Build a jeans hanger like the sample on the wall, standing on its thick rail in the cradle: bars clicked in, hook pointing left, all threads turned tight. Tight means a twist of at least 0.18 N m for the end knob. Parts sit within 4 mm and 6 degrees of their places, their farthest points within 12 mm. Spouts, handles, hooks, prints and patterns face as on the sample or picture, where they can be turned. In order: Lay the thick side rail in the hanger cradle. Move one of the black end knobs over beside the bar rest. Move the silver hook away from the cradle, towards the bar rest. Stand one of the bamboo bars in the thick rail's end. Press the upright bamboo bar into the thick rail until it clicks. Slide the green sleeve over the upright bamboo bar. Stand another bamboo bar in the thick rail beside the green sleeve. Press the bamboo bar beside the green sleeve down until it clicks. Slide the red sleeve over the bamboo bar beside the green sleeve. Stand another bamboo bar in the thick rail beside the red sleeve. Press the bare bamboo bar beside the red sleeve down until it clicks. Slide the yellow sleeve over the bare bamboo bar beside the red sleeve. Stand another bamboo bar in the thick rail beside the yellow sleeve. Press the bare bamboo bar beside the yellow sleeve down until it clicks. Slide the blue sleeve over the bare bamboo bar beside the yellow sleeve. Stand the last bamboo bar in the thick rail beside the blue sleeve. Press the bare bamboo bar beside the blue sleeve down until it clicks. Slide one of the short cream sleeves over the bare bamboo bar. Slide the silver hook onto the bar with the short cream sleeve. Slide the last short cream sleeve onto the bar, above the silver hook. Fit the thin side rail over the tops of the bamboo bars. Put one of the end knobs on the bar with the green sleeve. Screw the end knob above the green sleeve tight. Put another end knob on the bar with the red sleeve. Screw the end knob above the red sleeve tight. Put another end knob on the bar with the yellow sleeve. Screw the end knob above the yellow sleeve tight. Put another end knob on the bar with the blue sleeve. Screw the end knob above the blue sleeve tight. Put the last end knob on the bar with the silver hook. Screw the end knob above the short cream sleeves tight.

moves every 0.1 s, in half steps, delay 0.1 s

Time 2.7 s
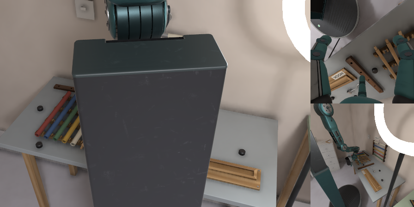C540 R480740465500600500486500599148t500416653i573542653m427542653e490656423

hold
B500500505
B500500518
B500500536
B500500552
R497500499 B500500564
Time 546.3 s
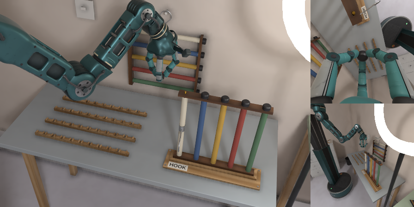C540 R512666486499600500406499465019t500483651i516509651m485509651e451644446

R577506457499514498500
R552512470501508497500
R530512480501504497500
R512508492
hold
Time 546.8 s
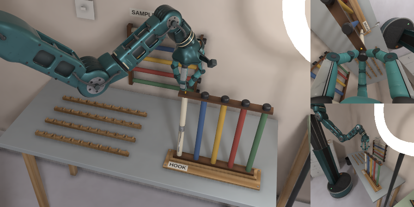C540 R530668477500600500403500475019t500483651i516509651m485509651e461639443

hold
hold
R501506502
R502512504
R500518504
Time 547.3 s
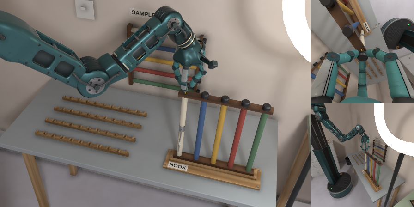C540 R530668477500600500403500475019t500483651i516509651m485509651e460639443

R500516504
R499514503
R501512502
R501512502
R500512500500508500500
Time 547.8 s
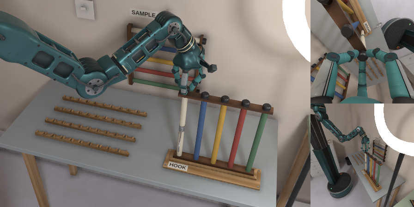C540 R530672477500600500403500475019t500483651i516509651m485509651e460640443

R499508498498548501500
R500504500500594500500
R500502500500620500500
R500502500500624500500
R500502500498624501500
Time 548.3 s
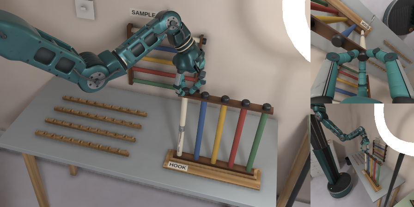C540 R530674477500600501404500529019t500483651i516509651m485508651e461636448

R499502498498616501500
R499500498498576501500i482489490m518491490
Rm518491490
Rm518491490
R498500501500500500500m518491489
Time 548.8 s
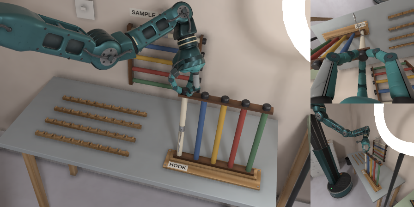C540 R530674477500600500451500587019t500483651i516509651m485508651e468624455

Rm518491489
Rm518491489
Rt500510495i486491492m514493493
Rt500503499i495497498m505498498
R498500501500498500500t500499500i501500500m499500500
Rt500499500
Rt500499500i501501500m499501500
R500494500t500498500i502501500m499501500
R500484500500502500500
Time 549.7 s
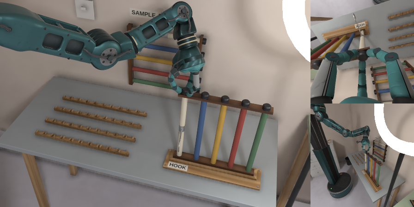C540 R530674477500600500450500587024t500480652i518510652m483510652e468624455

R498476501t500499499
R498478501500494500500m499500500
R498486501500452500500t500499500m498501500
R500496500500406500500t500498501m498501500
R499500498500382500500i501501500m498501500
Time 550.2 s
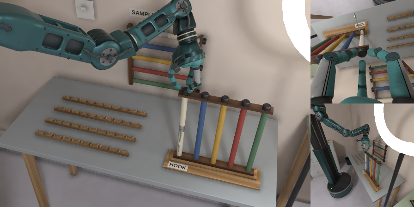C540 R530670477500600500434500575027t500478651i519511652m482511652e465629453

R499500498500378500500m498501501
R499502498500376500500
R501506497500384500500
R504506498499426498500
R502504499500470500500
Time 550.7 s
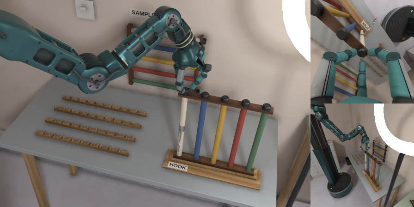C540 R530670477500600500401499489031t500477652i521512652m480512653e460638445

hold
hold
R500506500t500502501i499499501m503499500
R499512498t500504501i497498501m504497500
R499510498t500505500i496498500m505497500
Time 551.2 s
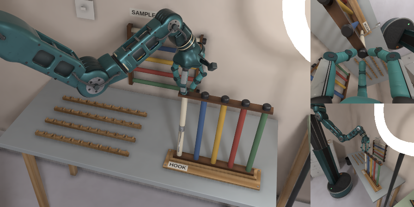C540 R530671477500600500403499476029t500478653i520512653m481511653e460639443

Rt500506500i495497500m505497500
R501500502500502500500t500500499i495497500m505497500
R500502500500510500500t500504498i495497497m505497497
R498502501500548500500t500509495i489494493m511494493
R498502501500590500500t500515494i483490490m517490490
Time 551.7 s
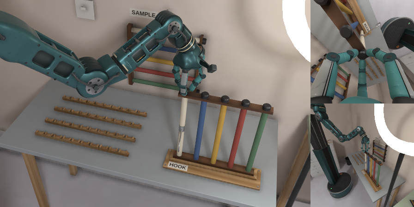C540 R530672477500600500402500481021t500481652i517510653m484509653e460639444

R501502502500616500500t500515493i483490490m517490490
R499502503500624500500t500513494i485491491m515491491
R498502501497626499500t500508497i490494495m509494495
R498504501497616499500t500504499i496498499m503498499
R500504500498576501500t500504498i497498499
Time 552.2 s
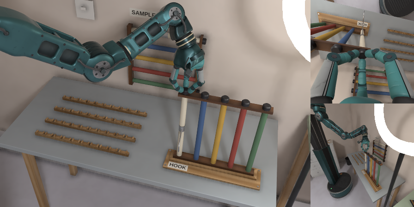C540 R530672477500600500433500574016t500483652i514508651m487508651e466627454

R499504498498532501500
hold
Ri496497498m504497498
R498502501t500503499i497498499m503498499
R498494501t500501500i499499500m501499500
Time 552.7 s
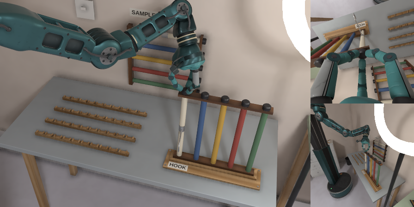C540 R530672477501600500451501587017t500483652i515509651m486508652e468624455

R498486501501492502500t500499500i501500500m499500500
R499486503501452502500t500498500i502501500m499501500
R500494500501406502500t500497500i503502500m496502500
R499498498500382500500t500497501i503502501
R498500496500376500500m497502501
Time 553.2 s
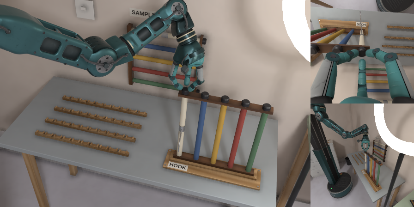C540 R530670477499600500419499559021t500481652i517510652m484509652e465629453

R499504498500376500500
R501508497500384500500t500499500
R504506498501426497500
R502502499502470499500
hold
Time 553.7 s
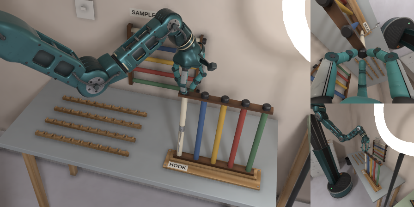C540 R530670477500600500403500476025t500479652i518510652m482510653e460639443

hold
R498506501t500503500i498499500m503498500
R500512500t500505500i496498500m505497500
R500512500t500505500
R500506500500510500500t500501500i499500500m501499499
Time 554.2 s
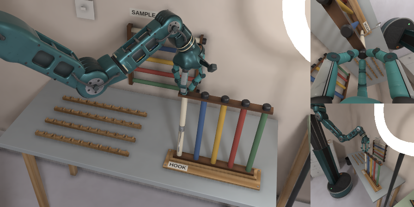C540 R530672477500600500403500476020t500482653i517510653m484509653e460639443

R500506500500550500500t500505498i493496497m508496496
R500506500498592501500t500505497i492496496
R499506503498616501500
R499506503498624501500
R499504503500626500500
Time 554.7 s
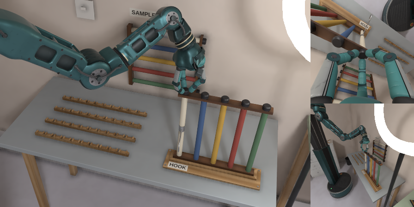C540 R530672477500600500412499547018t500482652i515509652m486508652e462633450

R500504500497618499500
R499504498497578499500
R497504499498534501500
hold
hold
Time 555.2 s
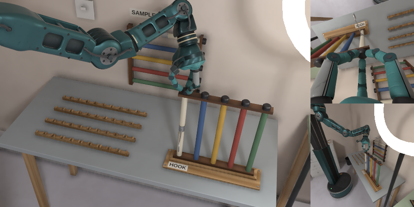C540 R530672477500600500451500587018t500483652i515509652m486508652e468623455

R497494499t500504499i496497498m504498498
R498484501498492501500t500501499i499499499m501499499
R499486503500452500500t500499500i501501500m499501500
R499494503500406500500t500495501i505503501m494503501
R498500496500382500500
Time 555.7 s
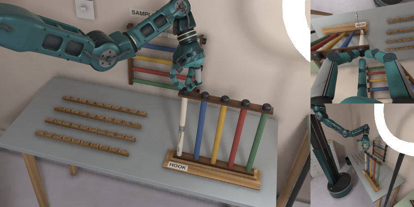C540 R530670478499600500426500567019t500482652i515509651m485508652e465629453

R500500496500378500500t500497501i503502501m496502501
R500504496500376500500
R501506497500384500500
R502506499502424499500t500499500
hold
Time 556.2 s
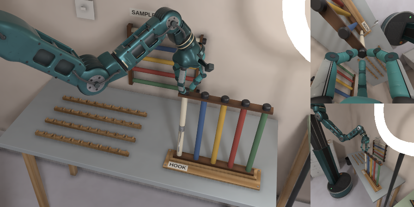C540 R530670477500600499402500481025t500479653i518510652m482510652e460638445

hold
hold
R500506500t500503500i498499500m503499500
R500512500t500505500i496498500m504497500
Rt500505500m505497500
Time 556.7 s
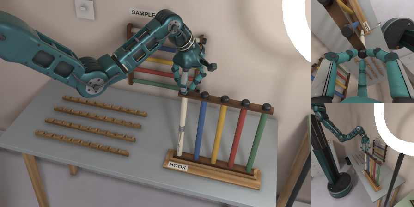C540 R530672477500600500403500476021t500481652i517510652m484509653e460639443

R500504500500508500500t500501500i501500500m502499500
R500504500498548501500t500505498i494496497m507496496
R500504500498592501500t500505497i493496496
R501504502500618500500i493496497
R499504503500626500500
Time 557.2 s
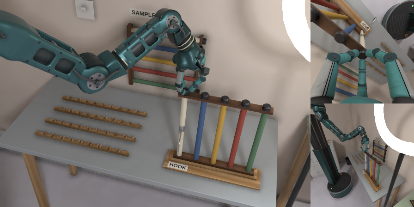C540 R530672477499600500401499517018t500482652i515509652m486508652e460637446

R499504503498626501500
R500504500497618499500i495497498
R499502498497578499500
hold
hold
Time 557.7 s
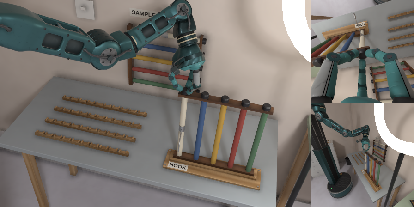C540 R530672477500600500451500587018t500482652i515509652m486508652e468624455

hold
R498492501t500502499i497498499m503498499
R498484501500494500500t500499500i500500501m501500500
R501486502500452500500i502501500m499501500
R500494500500408500500t500496501i504502501m495503501
R499498498500382500500m495503501
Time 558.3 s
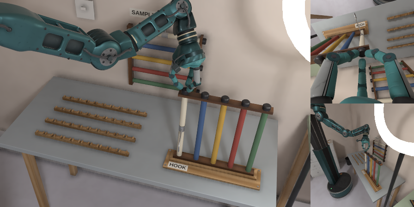C540 R530670477500600500433500574018t500482652i515509652m486508652e465629453

R499500498500378500500i502501501
R499504498500376500500t500499500i502501500
R501506497500384500500t500499500
R502506499500424500500
R502502499502470499500
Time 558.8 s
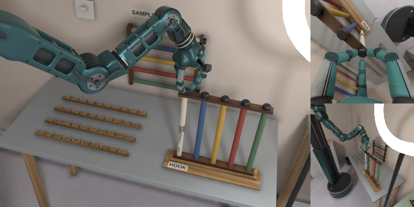C540 R530670477500600499402500481026t500479652i518511652m482510652e460639444

hold
hold
hold
hold
R500508500t500504500i496498500m504497500
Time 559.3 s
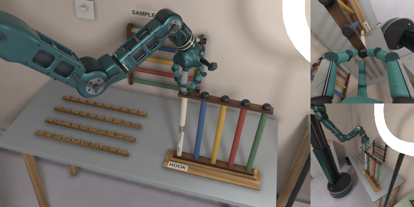C540 R530670477500600500403500475026t500479652i519511652m482511652e460639443

R500514500
Rt500504500m505497500
R498504501498510501500t500499500i499500500m501499499
R498504501498550501500t500505498i493496497m508496496
R501504502500592500500m507496496
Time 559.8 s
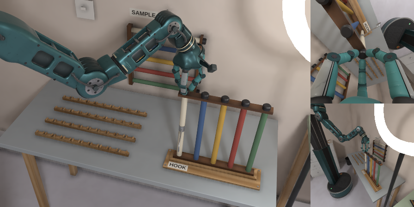C540 R530672477500600500403500478020t500482653i516509652m485509653e460639443

R501504502500618500500
R499504503498624501500
R498504501498624501500
R500504500497618499500t500505498
R499502498497578499500
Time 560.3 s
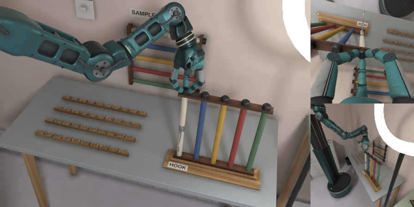C540 R530672477499600501425499566017t500483652i515509652m486508652e464630452

hold
hold
hold
R498492501t500502499i497498499m503498499
R498484501500494500500t500501500i500500501m501500500
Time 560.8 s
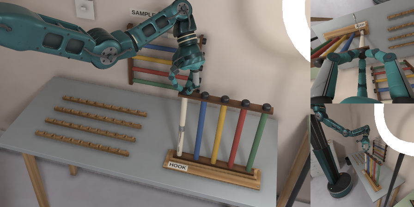C540 R530671477500600500451500587016t500483652i514508652m487508652e468624455

R499486503500452500500t500499500i502501500m499501500
R500494500501408502500t500495501i505503501m495503501
R499498498501382502500m495503501
R501500497500378500500
R501504497502376499500t500499500m498501500
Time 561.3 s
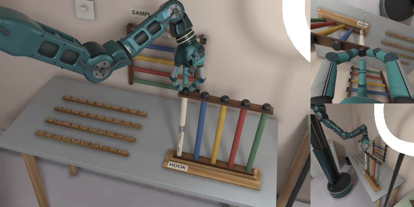C540 R530670477499600500405499530024t500479652i518510652m483510652e462634449

R501506497502386499500t500499500
R502504499501426497500
R502502499499470498500
R500502500500494500500
hold
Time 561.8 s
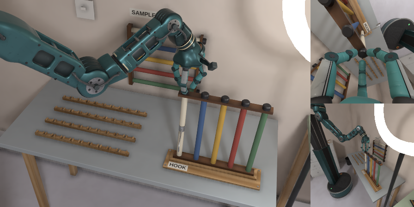C540 R530670477500600500403500475026t500479652i518510653m482510652e460639443

hold
R500506500t500503500i497499500m502499500
R500512500t500505500i496497500m504498500
R500512500t500505500i495497500
R500504500500510500500t500502500i501500500m504498500
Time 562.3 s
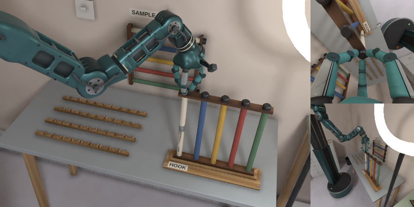C540 R530672477500600500403500476020t500482653i516509653m484509652e460639443

R498504501500550500500t500503499i495497498m504498498
R499506503501592502500t500505497i492495496m507496496
R499506503498618501500m506497497
R499504503498624501500
R499504503498626501500i493496497
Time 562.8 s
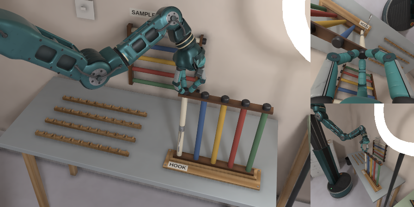C540 R530672477500600500412499548018t500482652i515508652m485508652e462633450

R500504500497618499500t500505498i494496497
R499502498497576499500
R499502498497532499500
hold
hold
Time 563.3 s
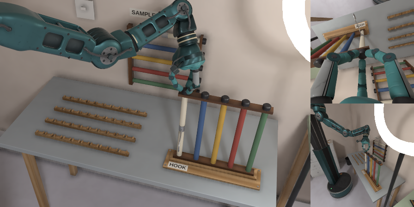C540 R530672477500600499451501587018t500483652i515508652m485508652e468623455

R500492500t500503499i495497498m504498498
R501484502501492502500t500501499i498499499m501499499
R501486502501452502500t500499500i501501500m499501500
R498494501500408500500t500495501i506504501m495503501
R497500499500382500500t500495501m495503501
